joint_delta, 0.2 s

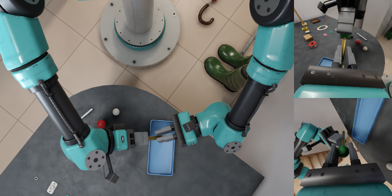R joints -10 51 77 45 55 155, 696 2 961, 1 83 -56, 14 -55 -82, 30. L joints 3 52 85 79 62 28, 690 63 936, 24 -96 -15, -94 -20 -27, 11. Camera 651 25 1759, -10 0 -100, 4 100 0

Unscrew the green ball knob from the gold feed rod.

R499498503500495236490 L500500500500501500489
